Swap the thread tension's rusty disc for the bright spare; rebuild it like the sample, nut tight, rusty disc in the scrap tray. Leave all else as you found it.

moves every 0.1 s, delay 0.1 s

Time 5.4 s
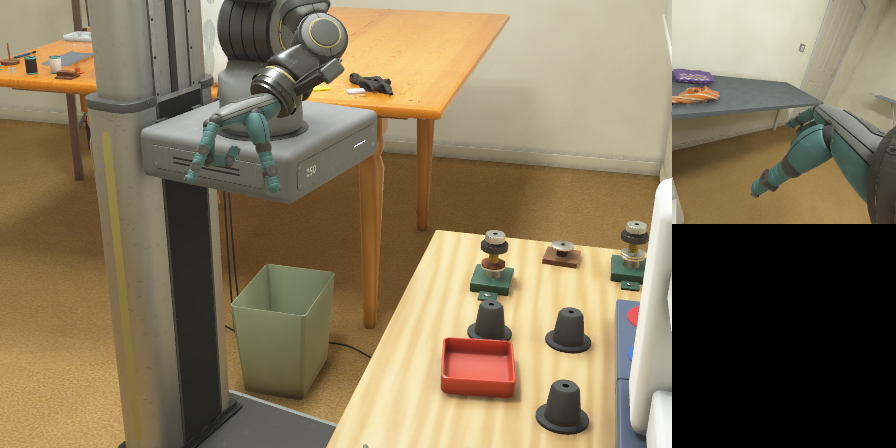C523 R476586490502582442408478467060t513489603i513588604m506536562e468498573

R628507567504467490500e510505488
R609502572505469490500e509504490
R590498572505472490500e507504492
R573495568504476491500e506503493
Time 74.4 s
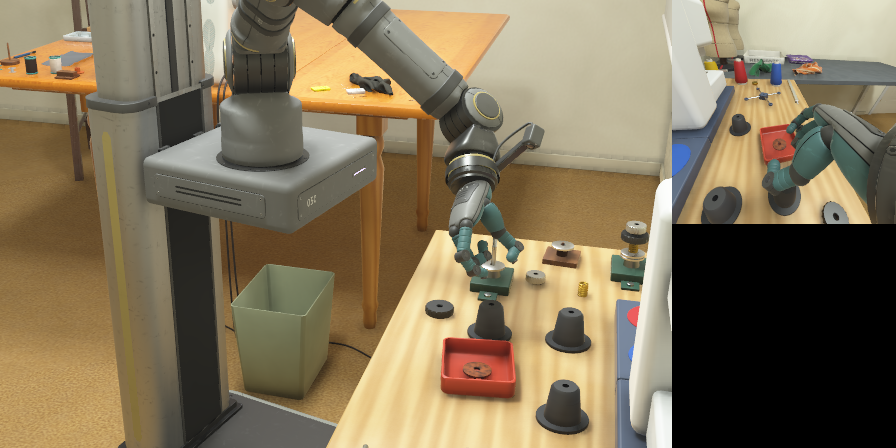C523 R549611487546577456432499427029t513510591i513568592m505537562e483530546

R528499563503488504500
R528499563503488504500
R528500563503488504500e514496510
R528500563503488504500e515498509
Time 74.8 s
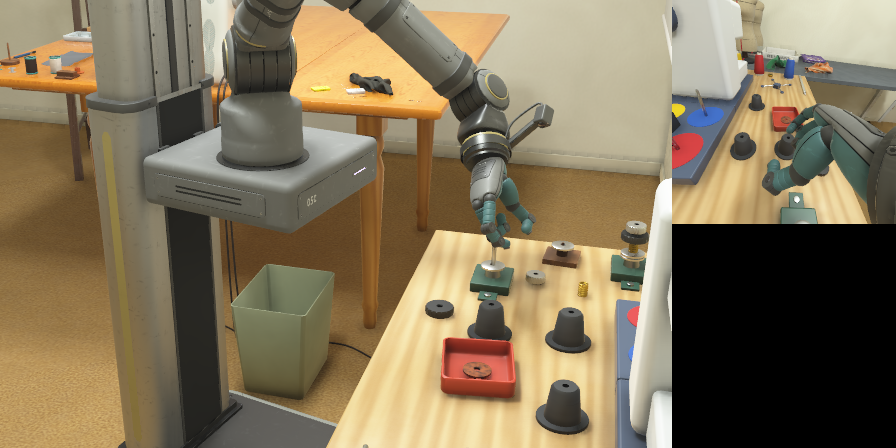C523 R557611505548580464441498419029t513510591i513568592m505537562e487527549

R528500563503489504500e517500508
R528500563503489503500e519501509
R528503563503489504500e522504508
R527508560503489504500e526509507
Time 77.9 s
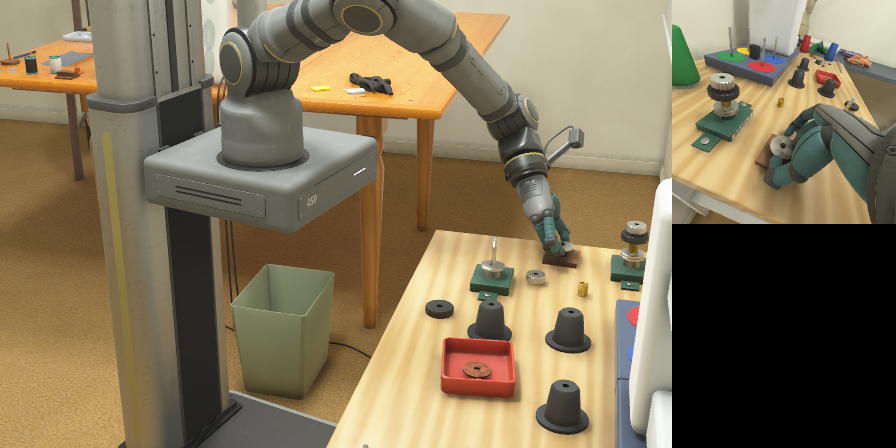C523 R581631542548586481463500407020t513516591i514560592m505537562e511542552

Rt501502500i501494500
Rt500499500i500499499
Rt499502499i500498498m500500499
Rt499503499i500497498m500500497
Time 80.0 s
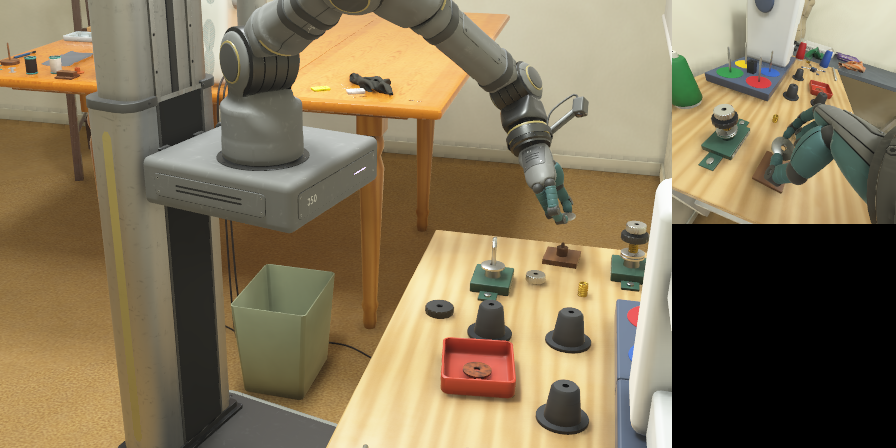C523 R579615540547586480460501408016t513518591i514557592m505537555e503532553

R455481468502516504500e469481498
R450491465503517504500e470486496
R449497464503517505500e472489496
R453504468502515505500e478493496
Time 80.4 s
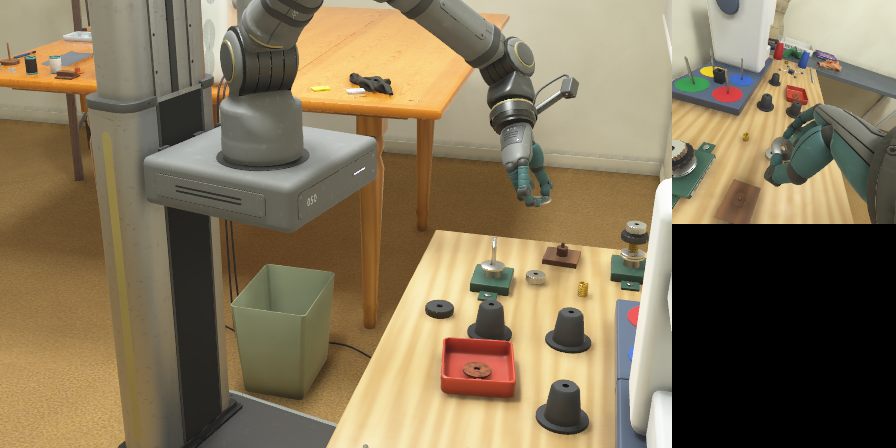C523 R567610532540588476448501415016t514518591i514557592m505537556e495528553

R462513475502513504500e486499494
R474519482501509503500e495505492
R485521490e501509491
R493518495
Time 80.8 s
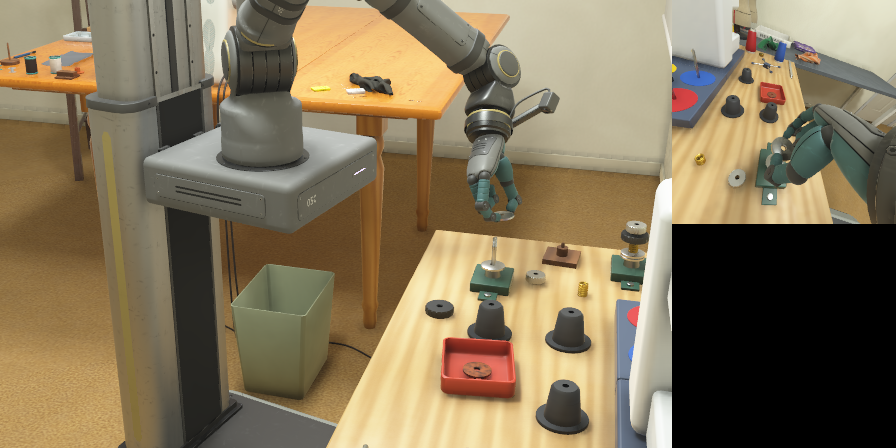C523 R553613523532591473435500424016t514518591i514557592m505537556e490527551

R497511498
hold
hold
hold
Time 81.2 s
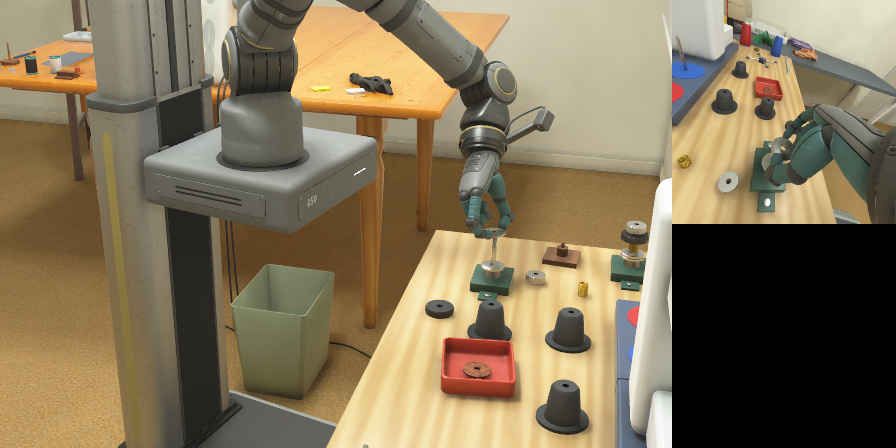C523 R552617522532591472434500425016t514518591i514557592m505537556e491529550

hold
R502500499
R503500498
R503501498
R501502499
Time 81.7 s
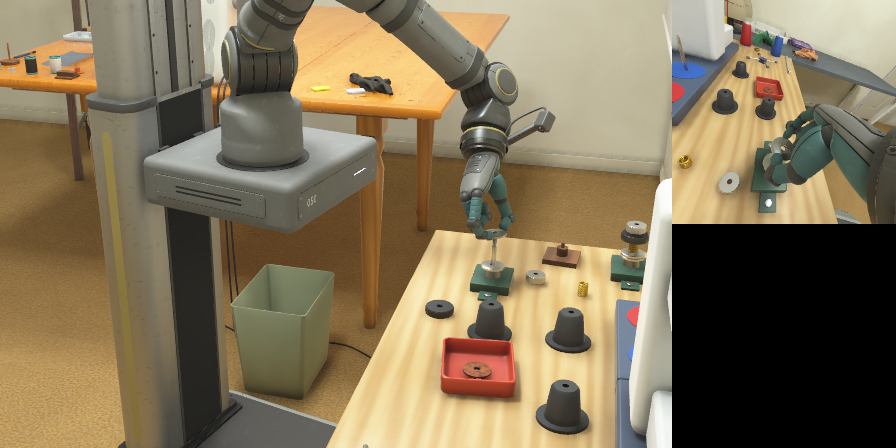C523 R553617522532591472434500425016t514518591i514557592m505537556e491529549

R500503500
R500503500
R500504500
R500506500
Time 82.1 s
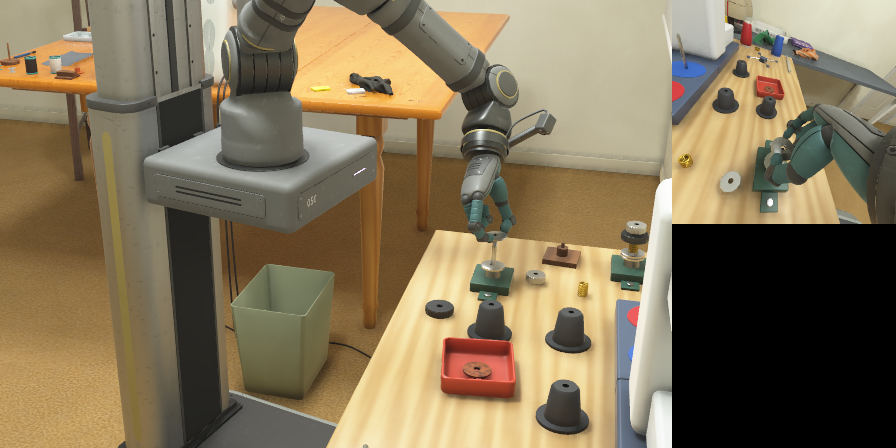C523 R553618522532591472434500425016t514518591i514557592m505537556e492530549

R500510499
R500515499
R500519500
R500520500
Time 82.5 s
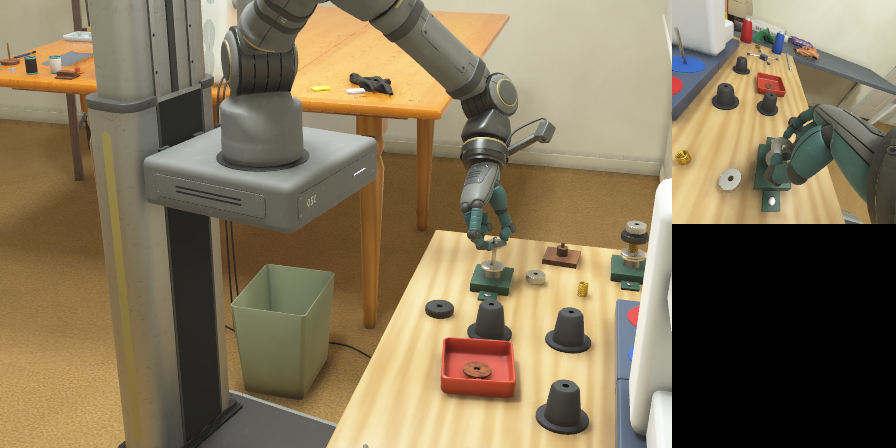C523 R553622522532591472434500425016t514518591i514557592m505537556e493532548

R500518500
R500514500
hold
hold
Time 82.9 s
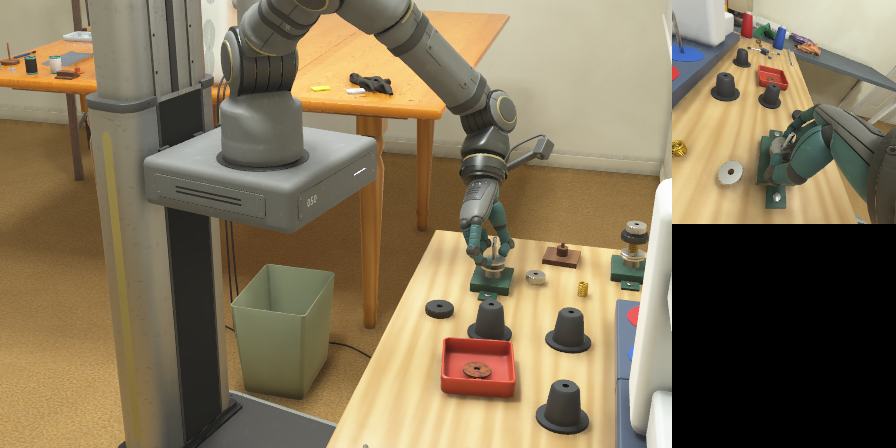C523 R553627522532591472434500425016t514518591i514557592m505537556e495535547

hold
hold
Rt500501500m500500501
Rt500499502i500500504
Rt502494509i499511511m500500502
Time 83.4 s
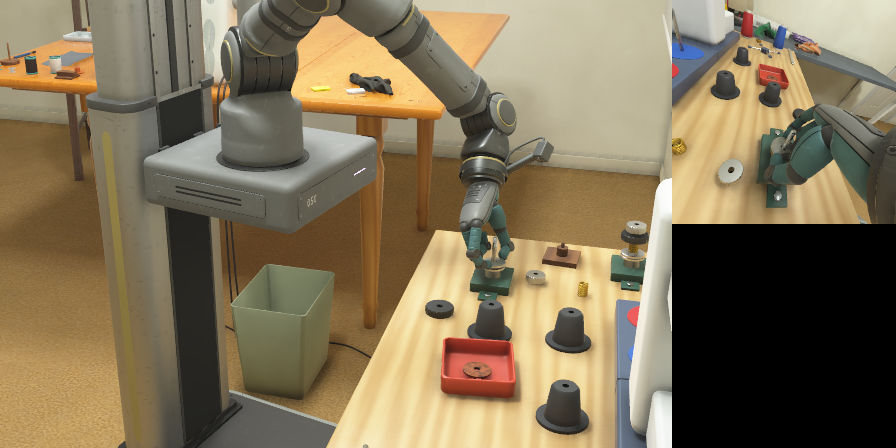C523 R553628522532591472434500425016t514518591i514557592m505537557e495535546

Rt500483513i497524512m500500504
Rt500475510i499528506m500500505
Rt499479504
Rt498488499
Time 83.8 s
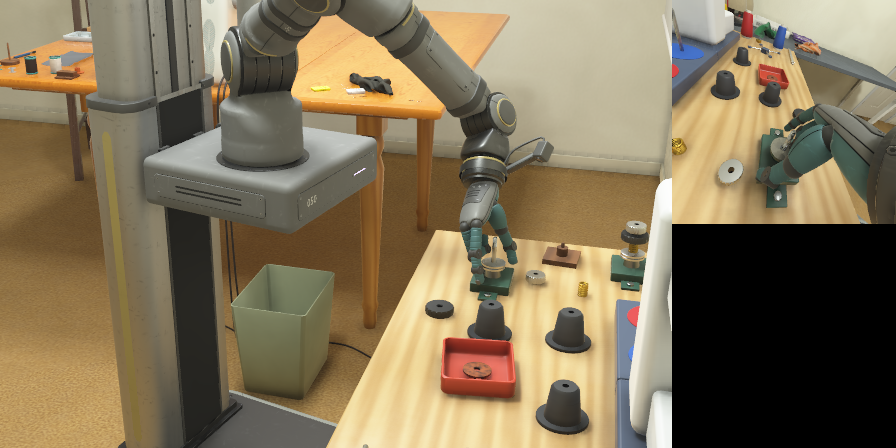C523 R553628522532591472434500425050t514497605i512584605m505537561e495535546

Rt499495499i501503500
hold
hold
R500497499t500502501i500497501
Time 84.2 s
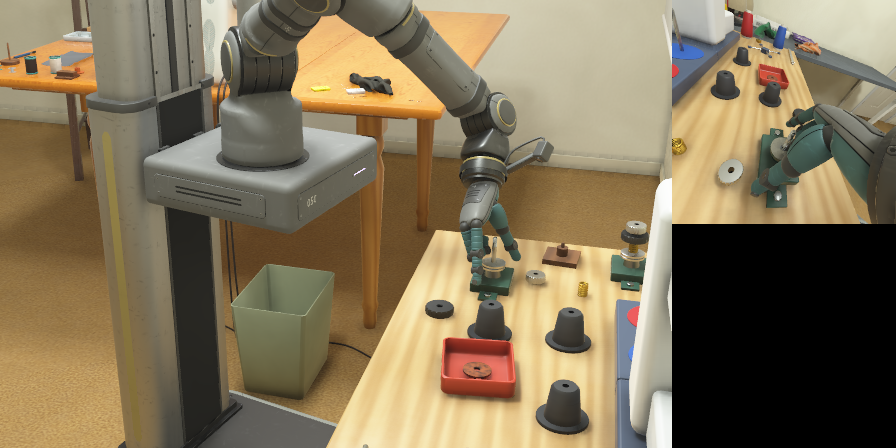C523 R553628522532591472434500425060t513490603i513588604m505537562e495535546

R500494499t500508501i500493501
R500489500t500511501i500489501
R500485500t500511501i500490500
R500480500t500509500i500493499
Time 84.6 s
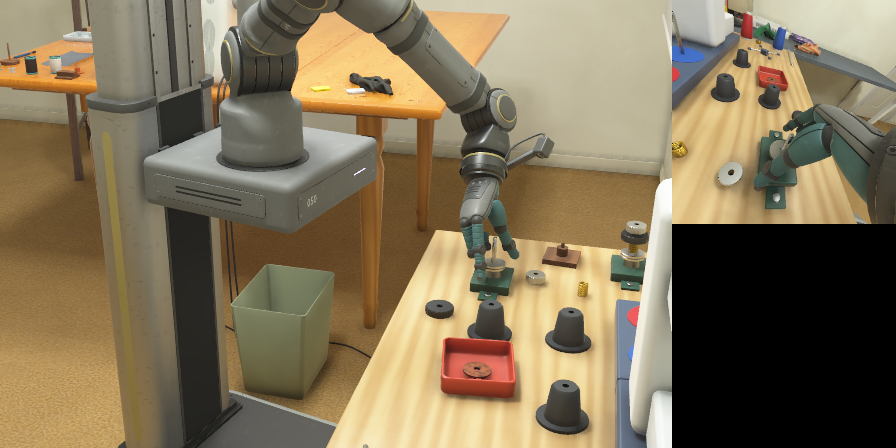C523 R553626522532591472434500425047t513497605i513577607m505537562e495534547

R500476499t500505499i500493499
R500473500t500504498i500490499
R501471500500500499500t500508499i500489500e488486507
R508474499498497497500t500510500i500495500
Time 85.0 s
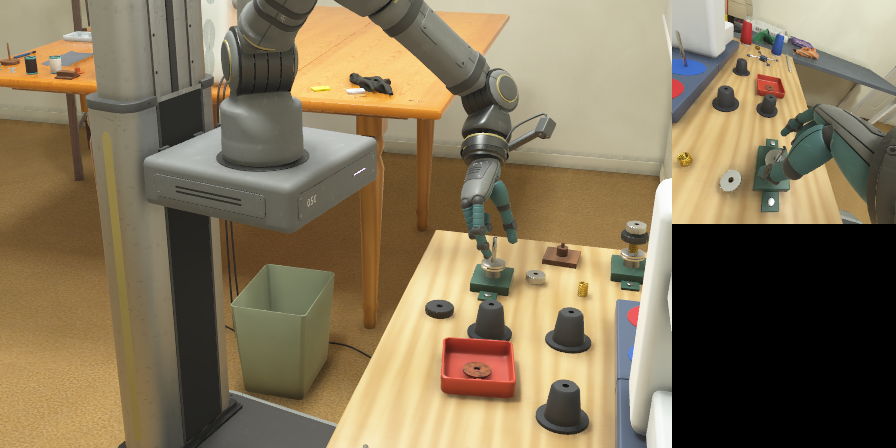C523 R553618522532591472434500425033t513506605i513567605m505537562e492530549

R516480498496494493500t499500500i500499500
R527488497493490490500t500503500i500494499m500500499
R535495496492488488500t500501500i500498500m500500501
R540504496491487487500t500505500m500500501
